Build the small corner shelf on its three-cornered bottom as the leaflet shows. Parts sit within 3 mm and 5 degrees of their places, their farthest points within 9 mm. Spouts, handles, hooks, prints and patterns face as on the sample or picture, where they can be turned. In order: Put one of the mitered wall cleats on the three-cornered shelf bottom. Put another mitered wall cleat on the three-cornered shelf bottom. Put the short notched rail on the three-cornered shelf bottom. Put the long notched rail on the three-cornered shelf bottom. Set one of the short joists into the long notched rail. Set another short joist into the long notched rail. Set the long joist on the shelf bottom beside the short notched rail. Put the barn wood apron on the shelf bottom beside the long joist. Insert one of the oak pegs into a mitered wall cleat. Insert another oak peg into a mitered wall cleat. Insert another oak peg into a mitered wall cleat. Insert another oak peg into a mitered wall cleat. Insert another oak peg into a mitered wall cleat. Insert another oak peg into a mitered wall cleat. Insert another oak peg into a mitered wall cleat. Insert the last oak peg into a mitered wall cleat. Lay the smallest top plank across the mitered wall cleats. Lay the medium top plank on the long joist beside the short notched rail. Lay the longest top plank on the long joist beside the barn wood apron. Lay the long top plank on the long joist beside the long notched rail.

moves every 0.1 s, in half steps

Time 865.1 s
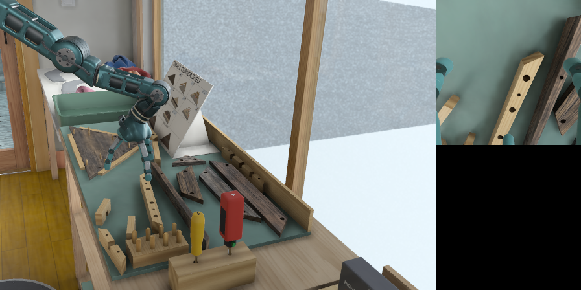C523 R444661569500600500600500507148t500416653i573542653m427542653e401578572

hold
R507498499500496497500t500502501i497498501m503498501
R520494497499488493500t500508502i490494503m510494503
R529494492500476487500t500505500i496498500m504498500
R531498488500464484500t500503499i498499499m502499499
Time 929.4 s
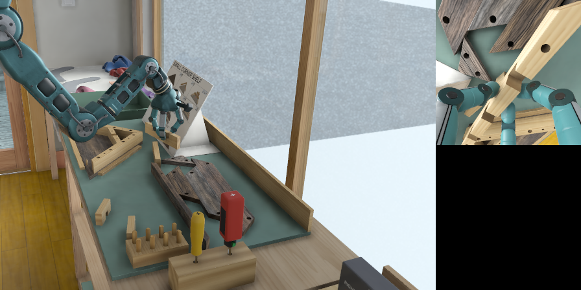C523 R462648605495600504410497457020t500479652i515508650m486508650e406624558

R462504520
R432510533504502502500
R408512545507502502500
R388514555507502502500
R381516559510502503500
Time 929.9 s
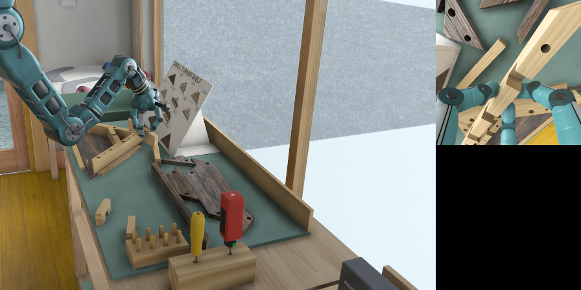C523 R441651616494599509409498458020t500479652i515508650m486508650e396628559

R376516560511502504500
R375516558511502504500
R375516558511502504500
R377516557512502506500
R384512553514500504500
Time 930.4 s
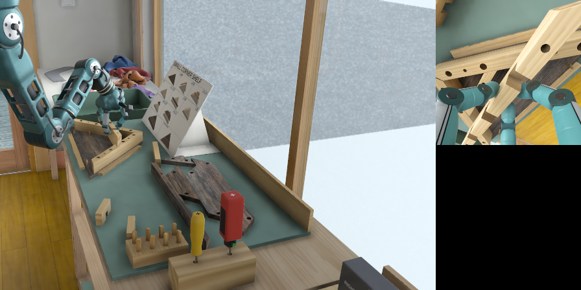C523 R409656632491598519409500459020t500479652i515508650m486508650e382632559

R398508548514500504500
R430518530
R461528515505500503500
R487522506
hold
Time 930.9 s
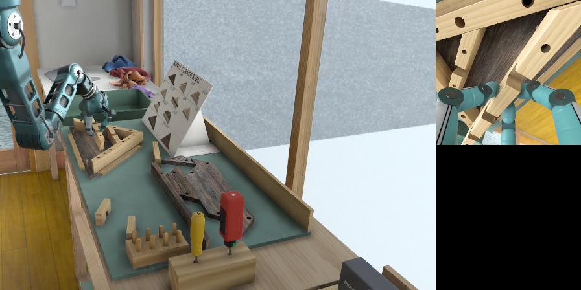C523 R396660638489596524409500459020t500479652i515508650m486508650e376633557

hold
hold
hold
R499502498500502497500
R496504498499502493500
R492510496500502490500
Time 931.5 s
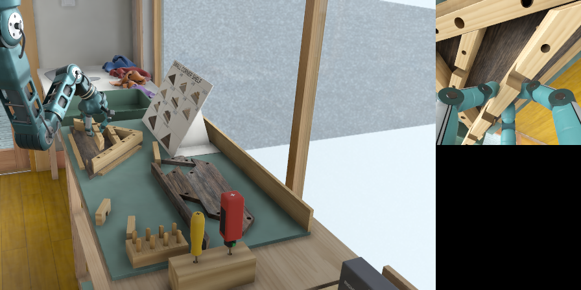C523 R395661637492597524408503460020t500479652i515508650m486508650e375633557

R493516495498502488500
R498526497
R501532502
R503536500
R503536500
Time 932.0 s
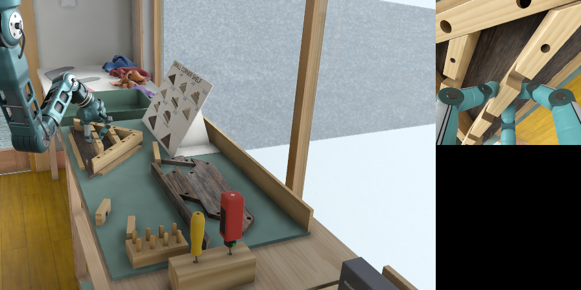C523 R395668637497597523408506461020t500479652i515508650m486508650e374634554

R502534499502500499500
R500528500
R500518500
R500506500
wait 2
Rt500509497i494496497m506496497
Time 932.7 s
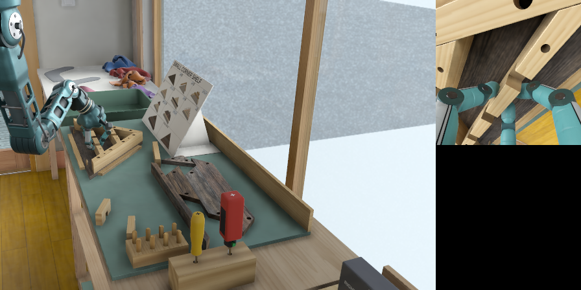C523 R395673637497597524408507461021t500478653i515509650m485509650e373634553

Rt500503499i498499499m502499499
Rt500499500i501500500m499500500
Rt500499500i501501500m499501500
Rt500498500i502501500m498501500
Rt500498500i502501500m498501500
Rt500498499i503502500m497502500
Rm498501500
R500500500t500499500i503502501m497502501
Ri503502501m497502501
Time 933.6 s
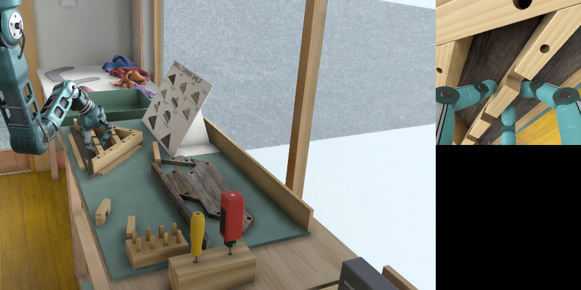C523 R395674637497597524408507461030t500474652i519511651m481511651e373635552

R500496500t500498501i504502502m496503502
R500480500t500499500i504502501m496502501
R502460496500502500500t500499500
R513446474498508501500
R529444446495516504500
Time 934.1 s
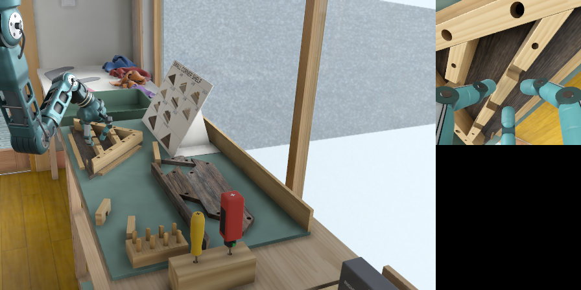C523 R396667635497597524407507463037t500473653i523513652m477513652e374634553

R547464412492526506500
R556488387492534506500
R560502373491536505500
R561504370491538505500
R559504372489538506500
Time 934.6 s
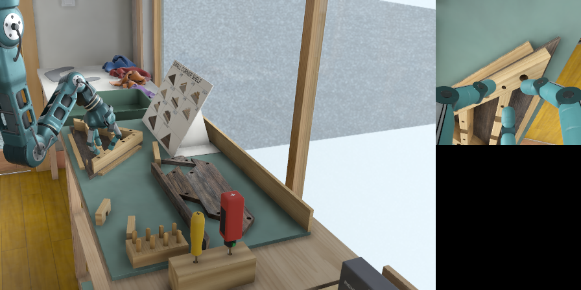C523 R410663607499598519401500490038t500473653i523513652m477513652e375637540

R559504372489538506500
R559506372491538505500
R559506372492540503500
R558506370492540503500
R558504370490538503500
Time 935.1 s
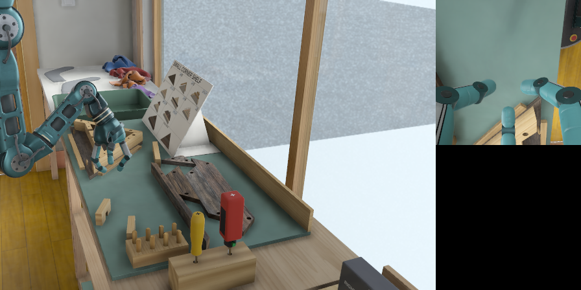C523 R426664571499599512404495527038t500473653i523513652m477513652e370638528

R559506372490538503500
R559506372491540502500
R558508370491540502500
R558508370490540500500
R558508370490540500500
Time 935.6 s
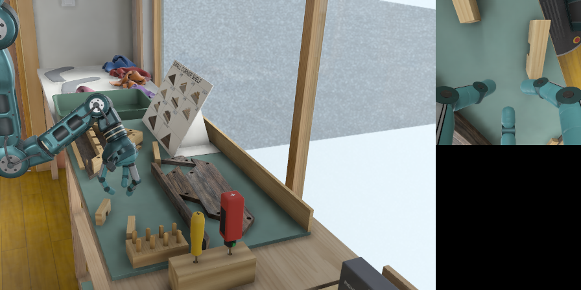C523 R439665541499600507417495556038t500473653i523513652m477513652e370638528

R555508370490538500500
R550506376492536499500
R547504389492532499500
R537504415493526498500
R527502440494518499500
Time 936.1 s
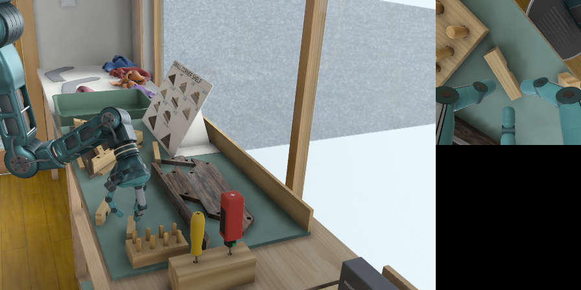C523 R451667512500600502437499578038t500473653i523513652m477513652e380638528

R514500469
hold
hold
hold
R500516500
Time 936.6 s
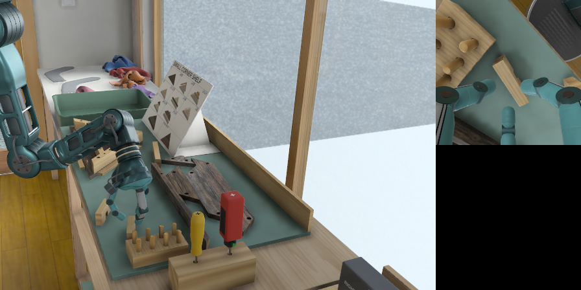C523 R452667508500600500440500580038t500473653i523513652m477513652e382637527

R501532502
R500536503
R500528503
R500516500
hold
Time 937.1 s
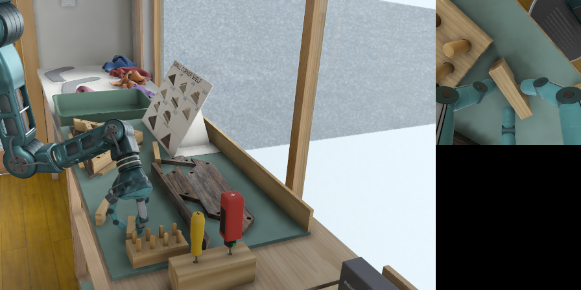C523 R452673509500600500440500580038t500473653i523513652m477513652e380638527

hold
Rt500503500i499499501m501499501
Rt500509500i494496501m506496501
Rt500512500i490494500m510494500
Rt500506500i494497500m506497500
Rt500503498i495497497m505497497
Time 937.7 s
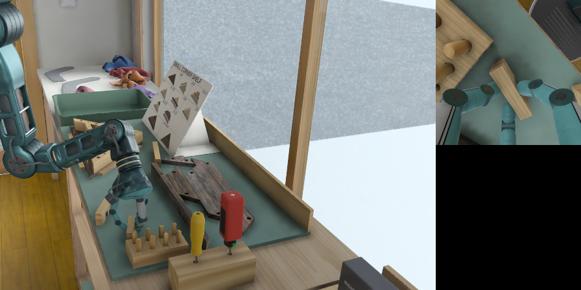C523 R452673508500600500440500580024t500481653i519511654m482510653e379638527

Rt500505496i490494494m508496495
Rt500508496i488493493m510494494
Rt500507497m508495496
Rt500507497m508495496
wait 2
R500484503
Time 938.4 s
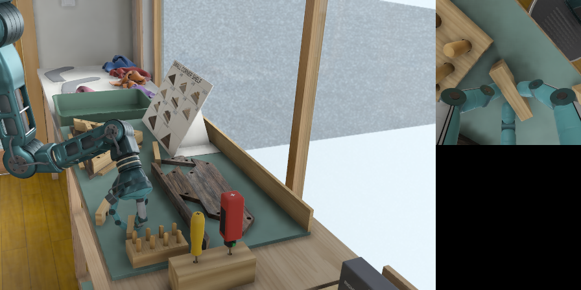C523 R452673508500600500440500580021t500482651i518511652m484509651e379638527

R497468510500496500500i489493495
R489464537500484500500
R478470569498472501500
R463482598498460501500i488492494m508496497
R454490616500452503500
